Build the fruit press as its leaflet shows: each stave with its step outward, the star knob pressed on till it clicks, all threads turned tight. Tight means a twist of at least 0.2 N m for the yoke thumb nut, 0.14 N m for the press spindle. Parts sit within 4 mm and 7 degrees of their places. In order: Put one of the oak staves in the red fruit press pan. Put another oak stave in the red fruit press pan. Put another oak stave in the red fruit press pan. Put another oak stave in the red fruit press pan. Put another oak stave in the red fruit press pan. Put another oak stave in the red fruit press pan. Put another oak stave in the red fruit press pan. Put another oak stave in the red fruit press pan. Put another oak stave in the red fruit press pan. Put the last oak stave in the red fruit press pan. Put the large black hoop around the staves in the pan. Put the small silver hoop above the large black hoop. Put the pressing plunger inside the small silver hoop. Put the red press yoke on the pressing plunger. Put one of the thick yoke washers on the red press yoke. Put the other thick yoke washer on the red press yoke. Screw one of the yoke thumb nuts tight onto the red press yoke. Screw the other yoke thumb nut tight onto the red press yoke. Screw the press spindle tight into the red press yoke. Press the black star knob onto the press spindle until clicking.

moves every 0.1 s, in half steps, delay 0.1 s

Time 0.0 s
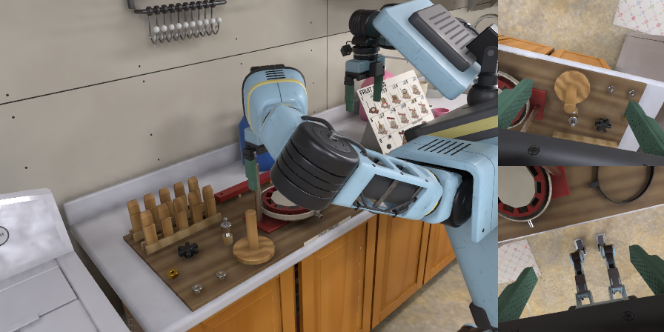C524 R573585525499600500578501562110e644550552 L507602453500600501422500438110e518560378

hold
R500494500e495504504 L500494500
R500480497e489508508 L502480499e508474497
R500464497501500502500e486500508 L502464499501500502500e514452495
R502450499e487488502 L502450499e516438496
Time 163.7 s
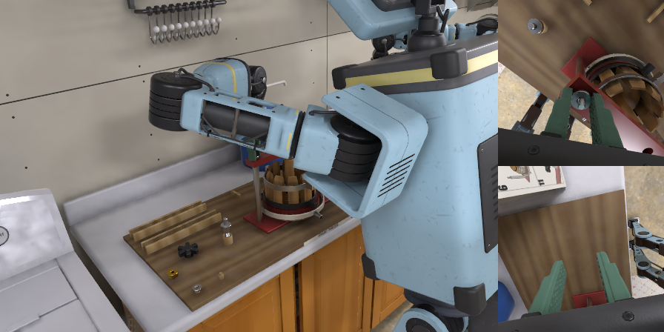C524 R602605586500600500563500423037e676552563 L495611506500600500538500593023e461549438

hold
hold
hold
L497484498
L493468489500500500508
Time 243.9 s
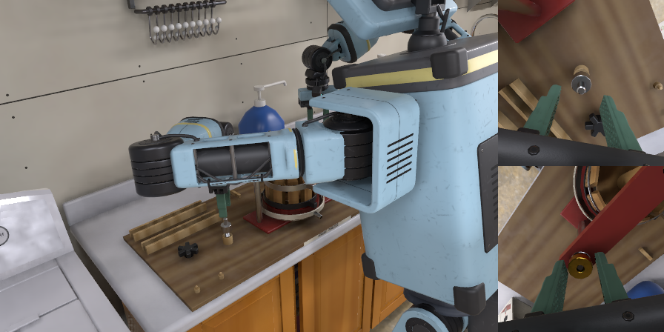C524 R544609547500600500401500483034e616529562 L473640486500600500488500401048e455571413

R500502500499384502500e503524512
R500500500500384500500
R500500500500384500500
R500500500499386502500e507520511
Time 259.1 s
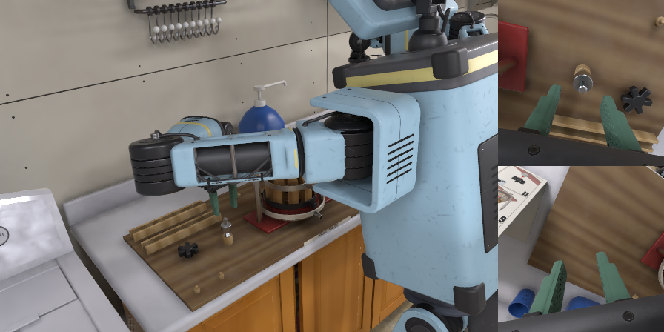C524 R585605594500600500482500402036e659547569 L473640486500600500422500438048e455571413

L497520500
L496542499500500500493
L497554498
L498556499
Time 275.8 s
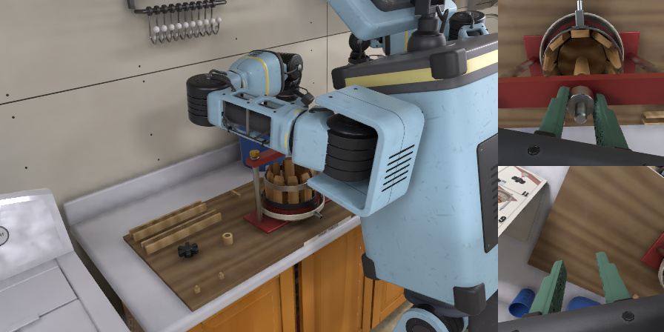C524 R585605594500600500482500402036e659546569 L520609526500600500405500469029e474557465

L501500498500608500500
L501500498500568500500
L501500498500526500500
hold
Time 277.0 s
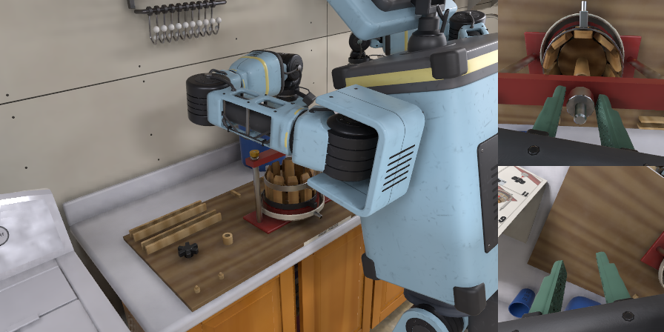C524 R585605594500600500482500402036e659546569 L520609526500600500424500435037e474556464

L500498500498384499500e502484497
L499500502498384499500
L500500500500384500500
L500502500501382498500
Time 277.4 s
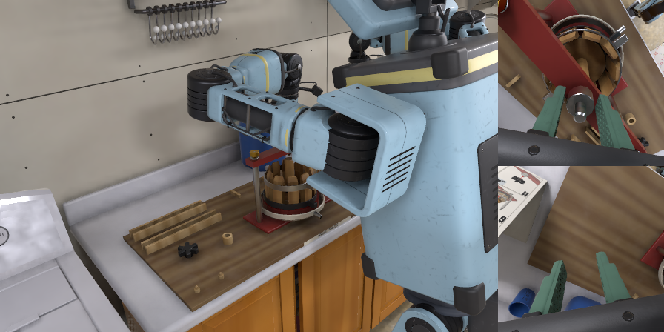C524 R585605594499600501482500402036e659546568 L520608526500600500489500401037e475553464

L500500500501382498500e501482498
L498500499500382497500
L500500500498384499500
L500498500498384499500
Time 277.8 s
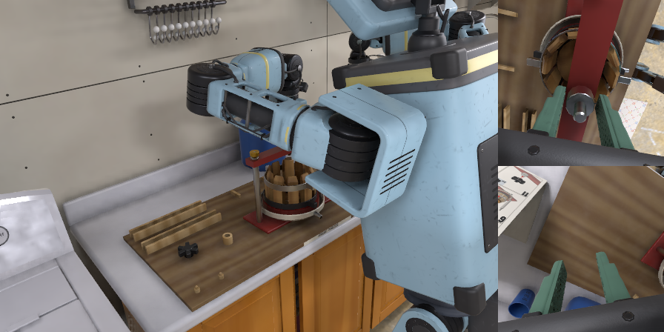C524 R585605594500600500482500402036e659546569 L520609526500600501570500428037e475551464

L500500500500384497500e504480498
L500500500501382498500
L500498500500382500500
L500498500498384499500
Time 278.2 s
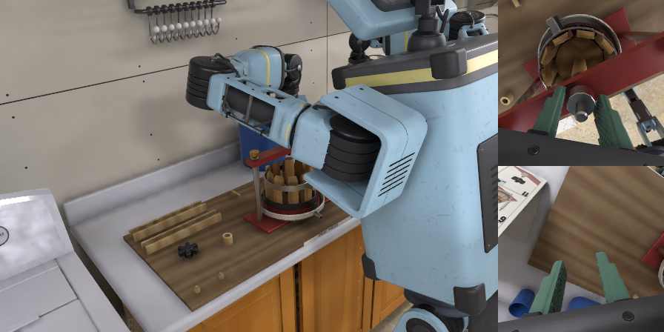C524 R585605594500600500482500402036e659546569 L520609526500600501598500518037e476546463

L500500500500384497500
L500502500500382497500e508478499
L500500500498382499500
L500500500498384499500
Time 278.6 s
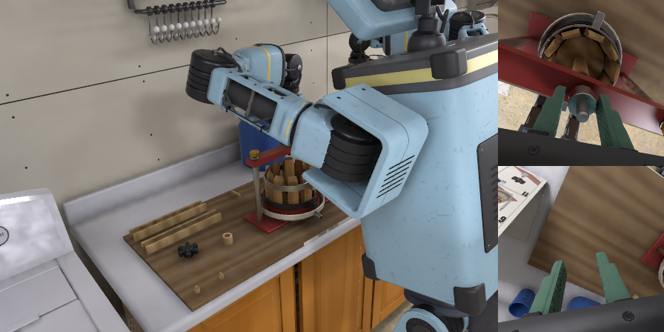C524 R585605594500600500482500402036e659546569 L520609526501600500549499587037e478542463

L500500500498384499500
L500500500500384500500
L500500500500390500500e512472497
L501500498500430497500
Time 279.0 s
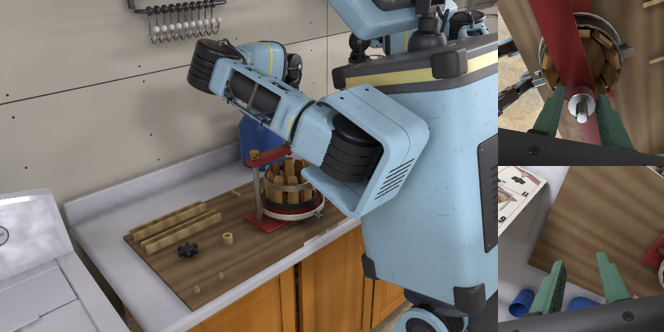C524 R585605594500600500482500402036e659546569 L520609526500600500476500597037e479539463

hold
hold
hold
L500500500500548503490
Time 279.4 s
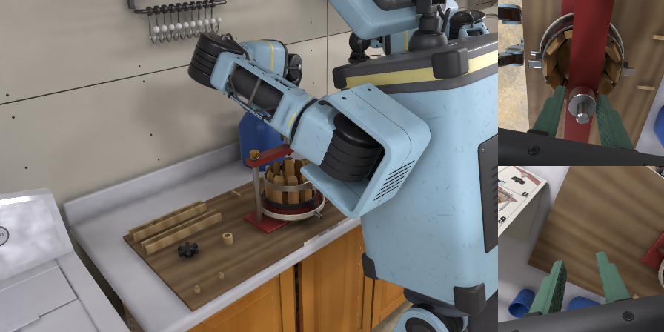C524 R585605594500600500482500402036e659546569 L520609526501600500447500585037e480536463

L500500500500596503500
L500500500502616501500
L501500498500618500500
L501500498502618501500
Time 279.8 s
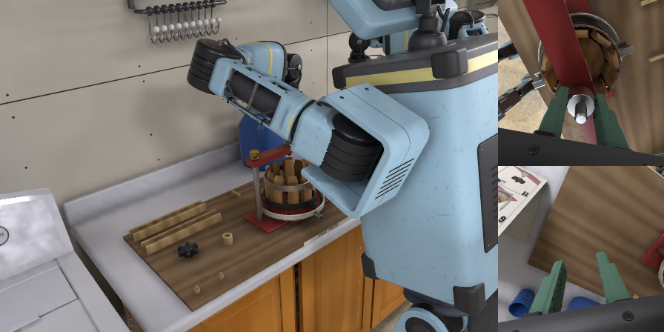C524 R585605594500600500482500402036e659546569 L520609526501600500512500599030e478541463

L502500497502612501500
L501500498502586501500
L501502498500556500500
L501502498500542500500
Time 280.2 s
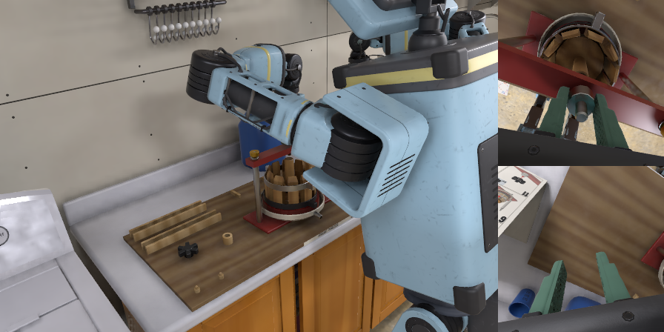C524 R585605594500600500482500402036e659546569 L520609526501600500574499567029e476545463

L501502498502540501500
L501502498502538501500e500500500
L501502498500544500500
L501502498500572500500
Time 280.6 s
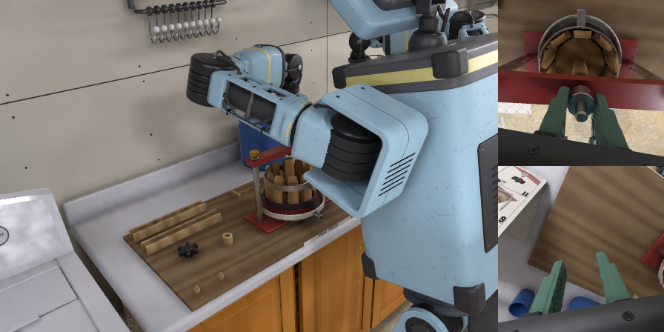C524 R585605594500600500482500402036e659546569 L520609526500600501589500546029e476545463

L501502498500600500500
L501502498500614500500
L501502498499616502500
L501502498502616501500
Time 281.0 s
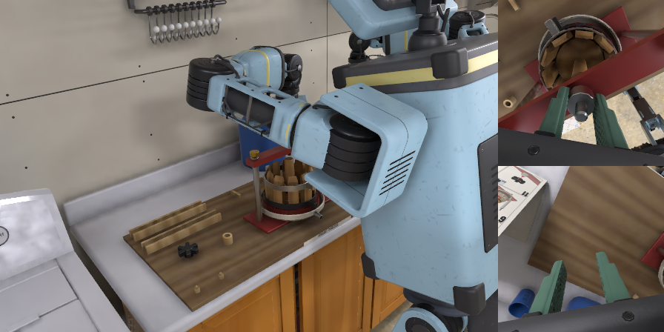C524 R585605594500600500482500402036e659546569 L520609526500600500596500471029e475550464

L501502498502618501500e497510500
L501502498500618500500
L501500498499618502500
L501500498500618503500
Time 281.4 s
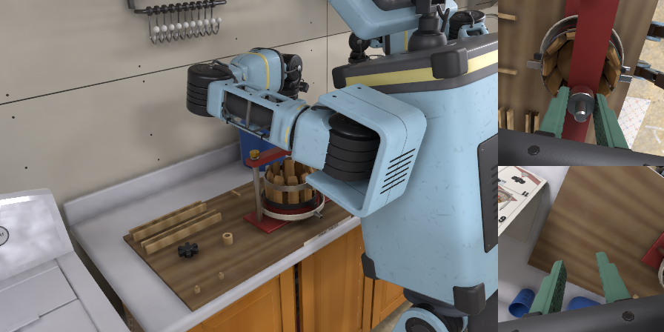C524 R585605594500600500482500402036e659546569 L520609526501600500539500408029e475552464

L501500498502618501500
L501500498500616500500
L502500497502616501500
L502500497502618501500e499506502
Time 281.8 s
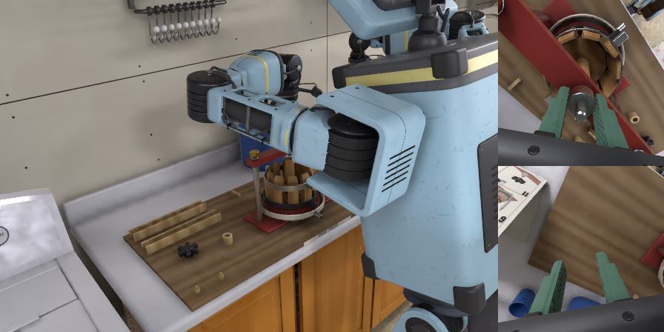C524 R585605594500600500482500402036e659546569 L520609526500600500465500407029e474555464

L502500497500612500500
L502500497500584500500
L501500498500556500500
L501500498500542500500
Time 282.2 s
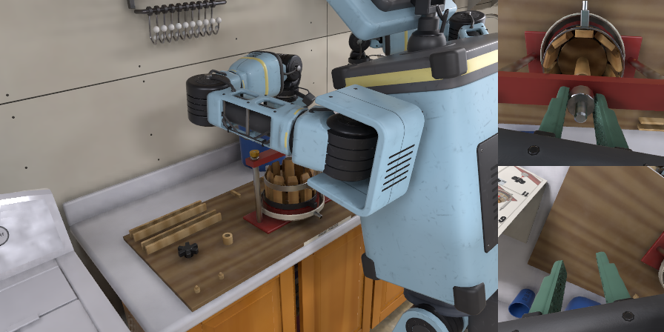C524 R585605594500600500482500402036e659546569 L520609526501600501409501458029e474557464

L501500498500540500500
L501500498500538500500
L501500498500544500500
L501500498500572500500
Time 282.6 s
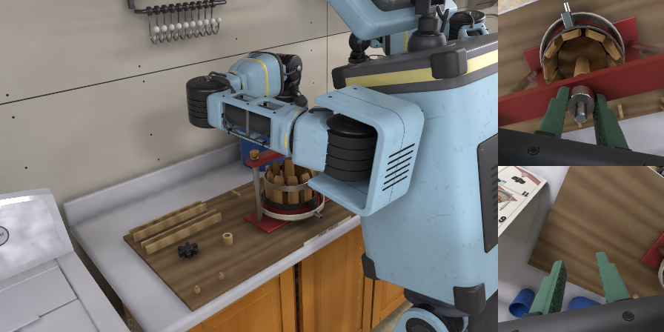C524 R585605594500600500482500402036e659546569 L520609526500600500400501491029e474558465

L501500498502592501500
L501500498502564501500
L501500498500524500500
hold
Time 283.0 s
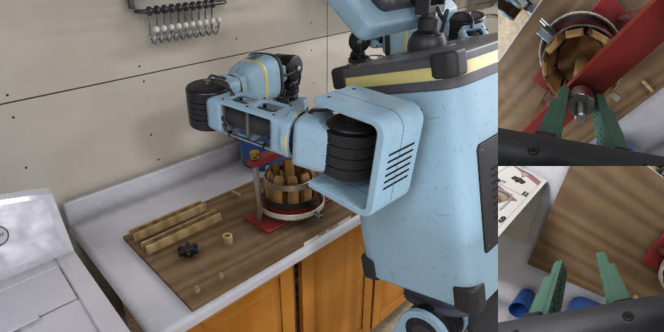C524 R585605594500600500482500402036e659546569 L520609526501600501408500540029e474559465

hold
L501500498498452499508e503490500
L501500498498402499500
L500500500498384499500
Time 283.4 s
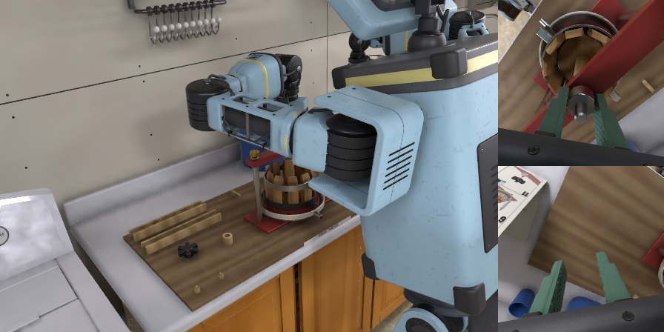C524 R585605594500600500482500402036e659546568 L520609526501600500402501517037e474558464

L500502500500384497500
L500498500500382497500e500486497
L500498500498382499500
L500500500498384499500
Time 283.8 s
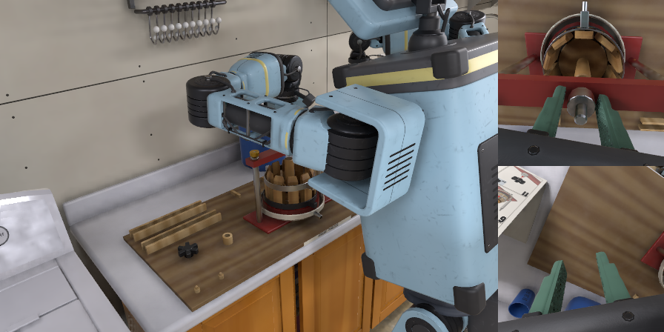C524 R585605594500600500482500402036e659546569 L520609526501600500424501435037e474556464

L500500500500384500500
L500500500500382500500e501484498
L500500500500382497500
L500500500500384497500
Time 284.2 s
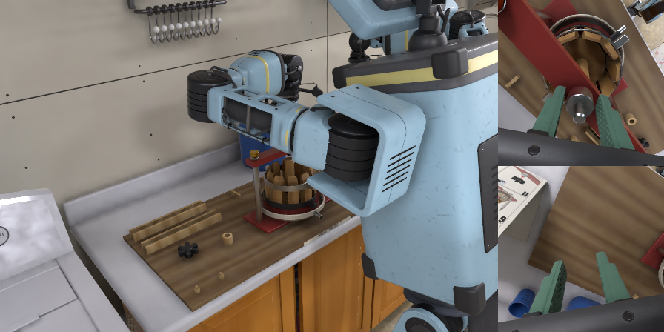C524 R585605594500600500482500402036e659546569 L520609526500600500500500400037e475553464

L499498502500384497500
L500500500498384499500e504482498
L498500499498382499500
L500500500500382500500
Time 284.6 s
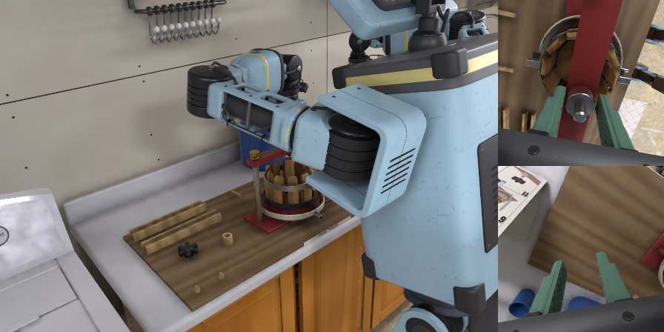C524 R585605594500600500482500402036e659546568 L520609526500600500577500436037e475550464

L500502500500384500500
L500500500498384499500
L500498500500384497500e504478498
L500500500501384498500
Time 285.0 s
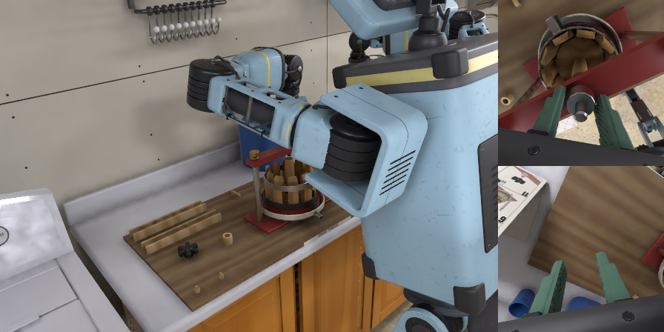C524 R585605594500600500482500402036e659546569 L520609526500600500600500507037e476548464

L500500500500382500500
L500498500498382499500
L500500500500384497500
L500502500500384497500e508478499
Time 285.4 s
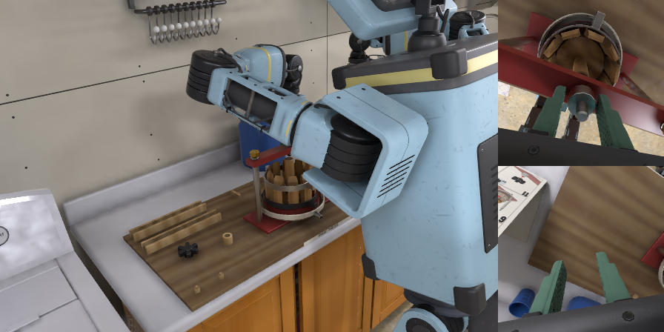C524 R585605594500600500482500402036e659546569 L520609526500600500550500587037e477543463

L500500500498384499500
L500498500498382499500
L500500500498390499500
L500500500500432500500
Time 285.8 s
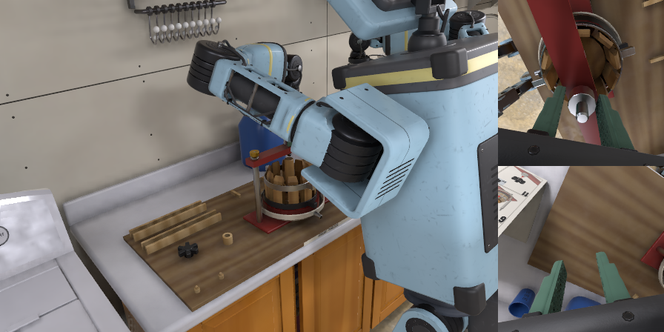C524 R585605594500600500482500402036e659546569 L520609526501600500476500597037e479539463

L500500500500476500500
hold
hold
L500500500500548500490
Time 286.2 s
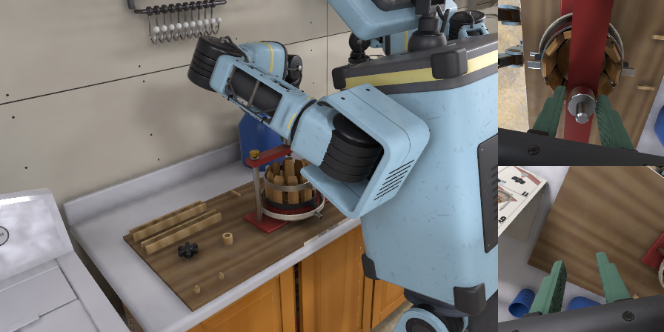C524 R585605594500600500482500402036e659546569 L520609526501600500448500585037e479538463

L500500500502598501500
L501502498502616501500
L501502498500618503500e494516501
L501502498500618503500
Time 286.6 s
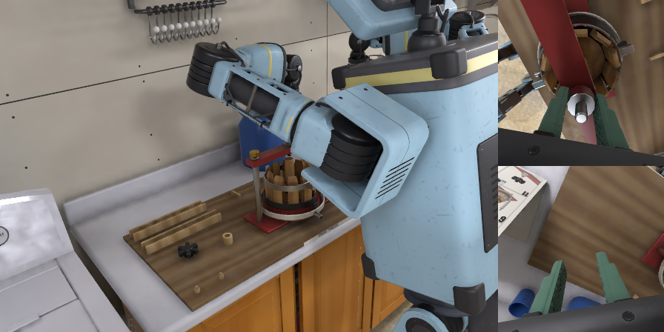C524 R585605594500600500482500402036e659546569 L520609526501600501512499599030e478542463

L501502498502612501500
L501502498500584500500
L501502498500556500500
L501500498500542500500
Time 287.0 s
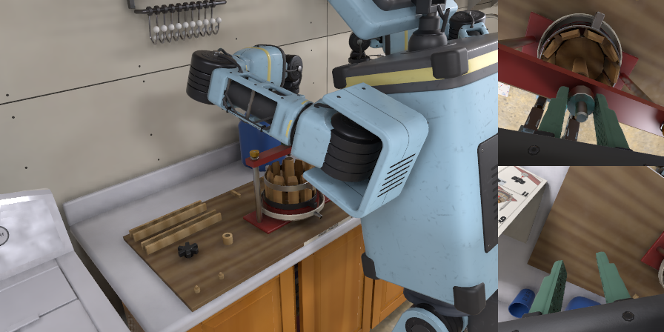C524 R585605594500600500482500402036e659546569 L520609526500600500571500570030e477545464

L501500498500540500500
L501500498500538500500
L501500498500544500500
L501502498500572500500
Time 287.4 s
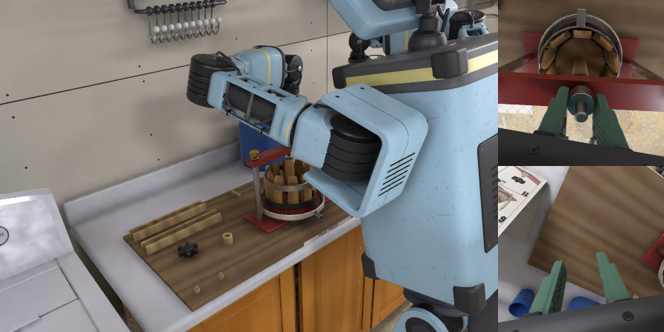C524 R585605594500600500482500402036e659546569 L520609526500600500589500545030e476546464

L501502498500600500500
L501502498502614501500e496512499
L501502498502616501500
L501502498500618500500
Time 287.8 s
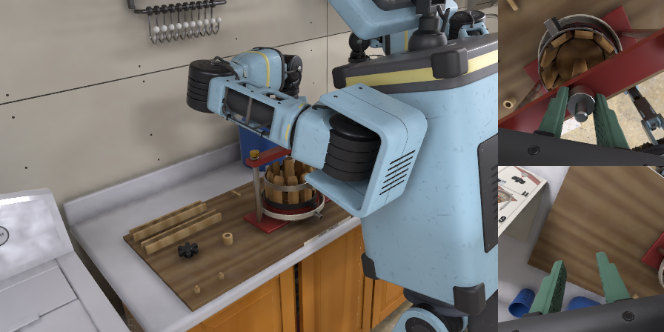C524 R585605594500600500482500402036e659546569 L520610526500600501595500470030e475550464

L501502498499618502500
L501502498500618503500
L501500498502616501500
L501500498502616501500
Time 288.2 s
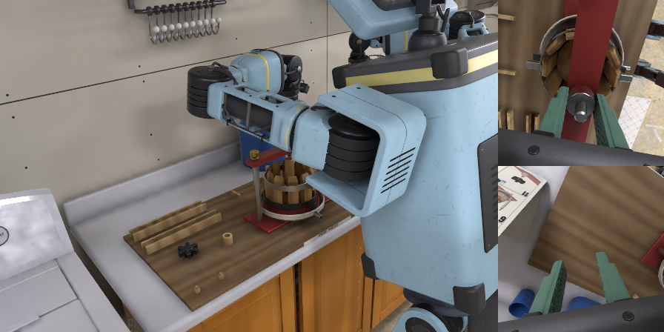C524 R585605594500600500482500402036e659546569 L520610526500600500548500412030e475553464

L501500498502618501500e499506502
L501500498502618501500
L501500498502618501500
L501500498502618501500
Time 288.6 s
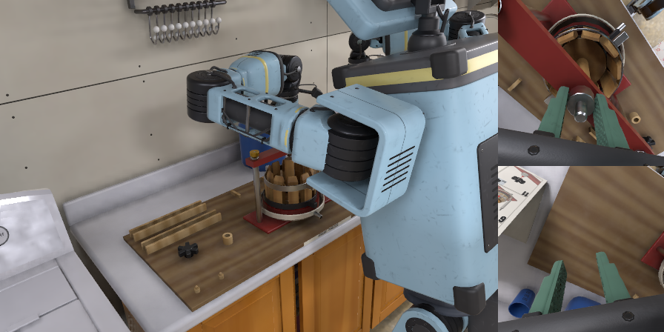C524 R585605594500600500482500402036e659546569 L520610526501600500463501407030e474555464

L502500497502612501500
L502500497500584500500
L501500498499556502500
L501500498500542500500
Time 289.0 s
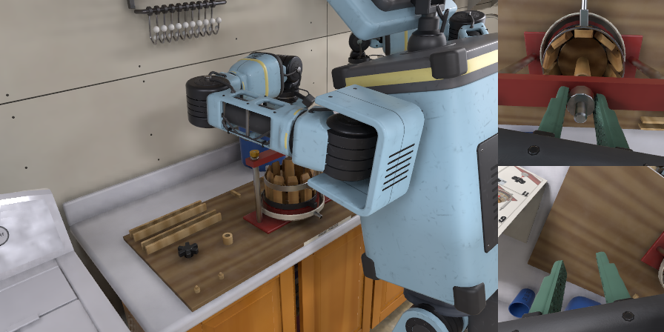C524 R585605594500600500482500402036e659546569 L520610526501600501409501459030e474558464

L501500498500538500500
L501500498500538500500
L501500498500544500500
L501500498500572500500e498500499
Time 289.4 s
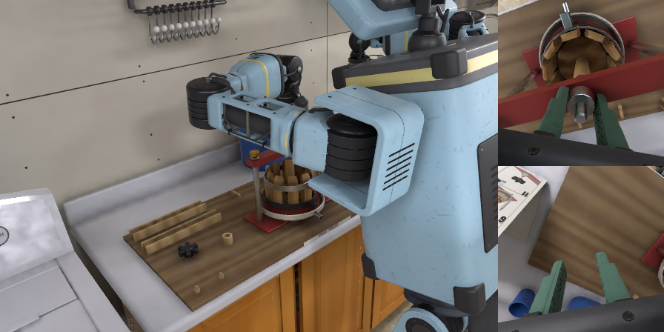C524 R585605594500600500482500402036e659546569 L520610526500600500400500493030e474559465

L501500498500592500500
L501500498500566500500
hold
L501500498500504500500
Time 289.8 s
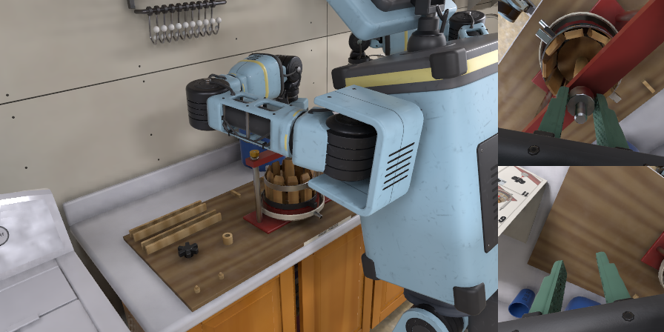C524 R585605594500600500482500402036e659546569 L520610526501600500409500541030e474559465

hold
L501500498500490500507
L501500498500450500500
L501500498500408500500
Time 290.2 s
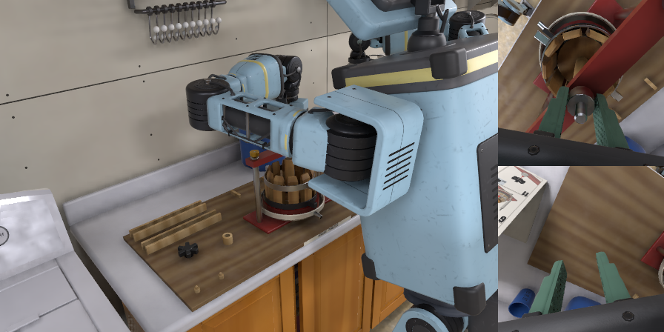C524 R585605594500600500482500402036e659546569 L520610526500600500406500535037e474559465

L500500500500386497500
L500500500500382497500e501486498
L499500502498382499500
L500498500498382499500
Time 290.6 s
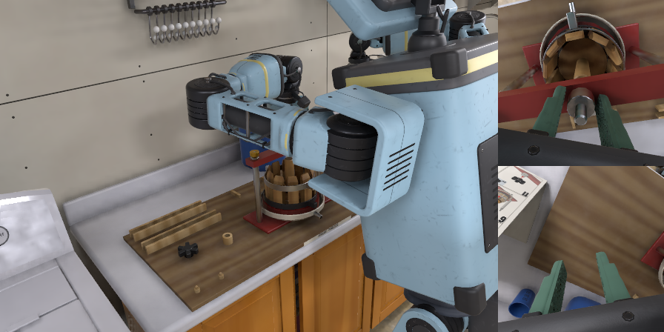C524 R585605594500600500482500402036e659546569 L520610526501600500406501465037e474558464

L500500500500382497500
L500500500501384498500
L500500500500384500500e503484500
L500500500498382499500
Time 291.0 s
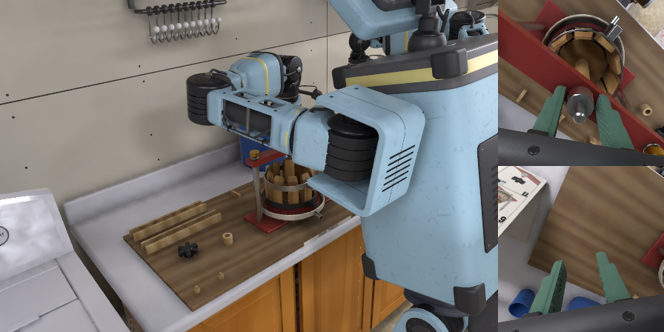C524 R585605594500600500482500402036e659546569 L520610526501600501467501406037e474556464

L500500500500382497500
L500500500500382497500e502486497
L500500500498384499500
L500498500500384500500
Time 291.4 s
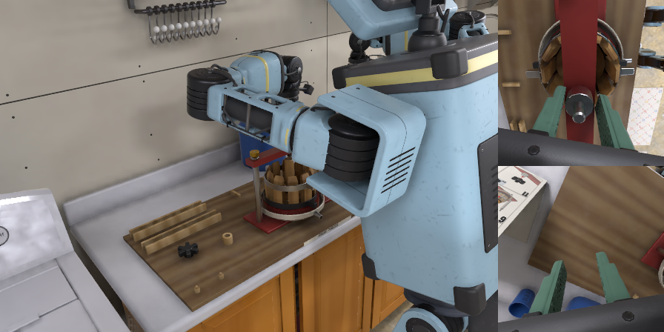C524 R585605594500600500482500402036e659546568 L520610526501600500561500421037e475552464

L500502500498382499500
L500500500500382497500e503482500
L500500500501382498500
L500500500500384500500
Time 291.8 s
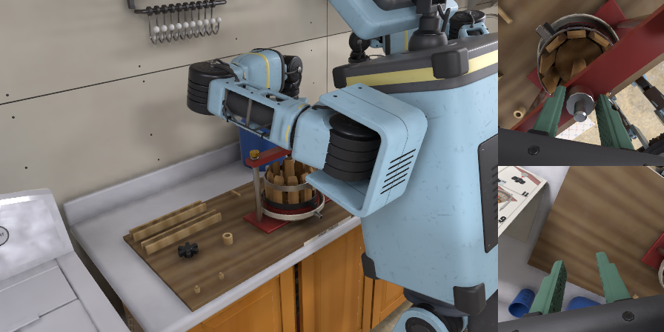C524 R585605594500600500482500402036e659546569 L520610526501600500600499496037e475549464

L500498500498384499500
L500500500498382499500e507482501
L499500502500382497500
L500500500500384497500
